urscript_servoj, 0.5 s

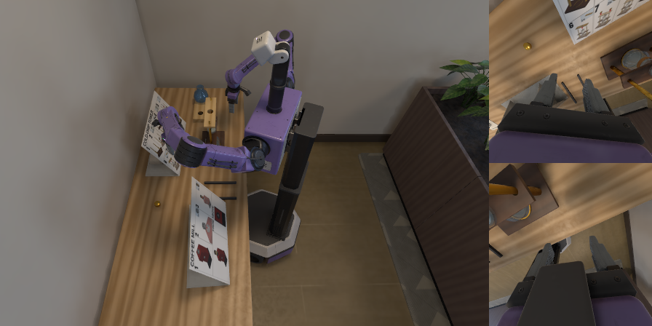R joints 156 68 17 140 -60 -82 74, 340 -267 933, 0 0 -100, 10 -99 0, 71. L joints 142 39 38 113 -35 -78 -127, 458 195 1009, 0 -1 -100, -30 -95 1, 50. Torso joints 748. Base. Camera -127 950 2109, 18 -58 -80, -94 -34 4
servoj([2.7213, 1.1912, 0.2897, 2.4473, -1.0532, -1.4322, 1.3000]) # right
rq_move(62) # right
servoj([2.4858, 0.6844, 0.6662, 1.9747, -0.6062, -1.3676, -2.2097]) # left
rq_move(118) # left
set_torso([0.748])
set_base([0.000, 0.000, 0.0000])

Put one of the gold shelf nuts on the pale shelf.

servoj([2.7208, 1.1886, 0.2914, 2.4473, -1.0516, -1.4321, 1.3011]) # right
servoj([2.3580, 0.7697, 0.4477, 1.8674, -0.8063, -1.1584, -2.0756]) # left
set_base([0.000, 0.000, 0.0003])
